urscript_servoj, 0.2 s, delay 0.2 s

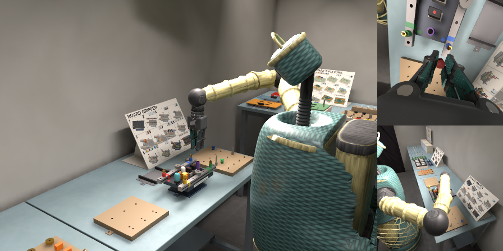R joints 124 55 65 124 -73 -82 -24, 590 -215 138, 0 0 -100, 100 -4 0, 17. Torso joints 577. Base. Camera -265 1153 783, 52 -79 -32, -83 -55 0
servoj([2.1588, 0.9557, 1.1291, 2.1693, -1.2681, -1.4398, -0.4172])
rq_move(216)
set_torso([0.577])
set_base([0.000, 0.000, 0.0000])

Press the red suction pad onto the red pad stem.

servoj([2.1356, 0.7549, 1.1858, 2.1126, -1.2095, -1.3857, -0.2907])
rq_move(255)
set_base([0.000, 0.000, -0.0001])
